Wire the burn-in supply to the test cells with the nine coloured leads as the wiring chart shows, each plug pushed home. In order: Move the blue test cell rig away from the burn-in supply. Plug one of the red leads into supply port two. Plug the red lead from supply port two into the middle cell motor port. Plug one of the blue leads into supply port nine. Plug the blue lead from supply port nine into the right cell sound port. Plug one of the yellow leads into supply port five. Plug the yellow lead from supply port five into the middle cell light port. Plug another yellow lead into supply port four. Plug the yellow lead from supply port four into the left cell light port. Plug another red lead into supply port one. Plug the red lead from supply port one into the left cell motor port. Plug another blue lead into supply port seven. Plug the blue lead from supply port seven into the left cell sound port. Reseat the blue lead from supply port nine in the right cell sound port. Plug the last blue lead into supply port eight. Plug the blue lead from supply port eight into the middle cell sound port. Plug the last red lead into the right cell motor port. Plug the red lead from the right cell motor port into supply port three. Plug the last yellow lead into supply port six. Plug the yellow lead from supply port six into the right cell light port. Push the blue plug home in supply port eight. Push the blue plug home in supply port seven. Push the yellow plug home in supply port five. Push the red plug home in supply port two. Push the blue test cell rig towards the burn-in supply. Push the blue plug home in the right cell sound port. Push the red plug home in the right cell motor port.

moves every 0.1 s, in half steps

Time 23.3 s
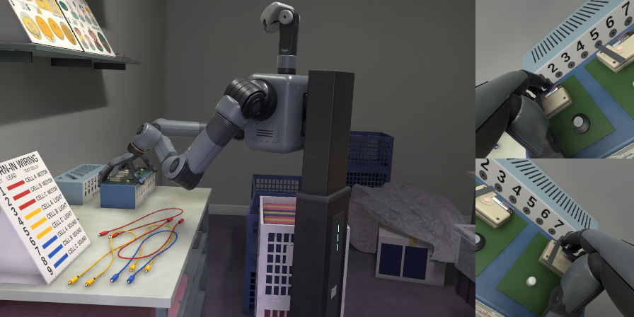C509 R395598776501600501400501501096t516464607i530617618m506612622r482612619e503544752 L394600709500600501600500498096t517536608i530384619m506387622r481387618e463570632

R499524502499500502500t500512509m500502498r500497501 Lt500487509r500501500
Rt500512510i500494503m500502498 Li500502500m500499498r500499500
Rt500510507r500499500 Li500501501r500501500
Rr500495501 Lt499496502i500505503m500503501r500505502
hold
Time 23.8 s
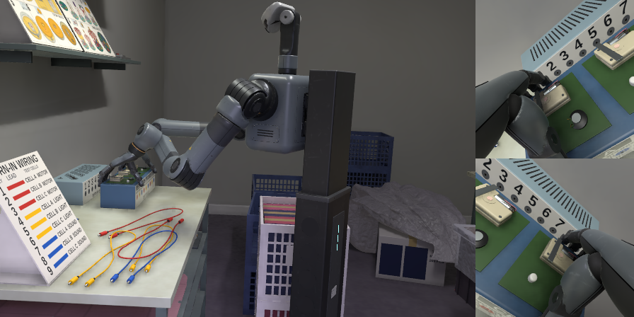C509 R397598776502600501400502501096t517471614i531620616m506617620r481616617e503544752 L396600709501600500600499498096t517528615i531381616m506382618r481383616e463570632

Ri499493504m500497501r500497501 Lt499497501i500507503m500503501r500504502
R492524502t500501500i500497501m500499500r500499501 L492510502t500499501i500502501m500501500r500501500
R494524501t500499499i500499500m500501500r500501500 L494510501t500499500i500499499m500499499r500499499
R499524502t500498498i500500499m500501499r500501500 L497510501t500502499i500498499m500498499r500499499
R504522501t500497496i500501499m500501498r500501499 L504510501t500501499i500498498m500498498r500498498
R513522502i500501499m500502498r500501499 L513510502t500503498i500498498m500498498r500498498
